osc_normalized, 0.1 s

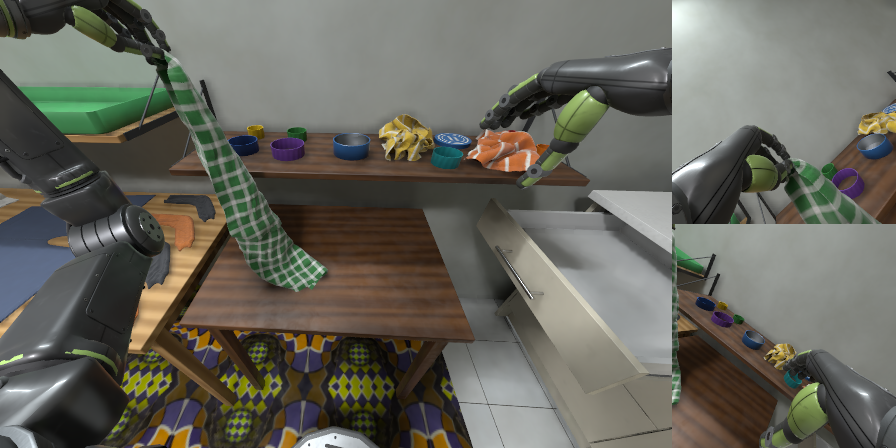R 440 -162 1240, 36 22 -91, 87 28 41, 90, tips 15 -6 124, 21 99 125, 4 99 125, -13 100 122, -28 98 106. L 505 389 1329, 68 -20 -71, -68 20 -71, 0, tips 21 -55 120, 20 -69 125, 4 -43 122, -13 -54 121, -28 -56 109. Base. Head 10 40. Camera 106 15 1356, 75 13 -64, 17 -98 0

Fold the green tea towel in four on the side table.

[0.000, 0.000, -0.022, 0.000, 0.000, 0.000, -0.89, 0.000, 0.000, 0.000, 0.000, 0.000, 0.000, 0.000, 0.000, 0.000, 0.000, 0.000, 0.000, 0.000, 0.000, 0.000, -0.002, 0.000, -0.002, 0.000, 0.000, 0.000, 1.00, 0.000, 0.000, 0.000, 0.000, 0.000, 0.000, 0.000, 0.000, 0.000, 0.000, 0.000, 0.000, 0.000, 0.000, 0.000, 0.000, 0.000, 0.000, 0.000, 0.000]
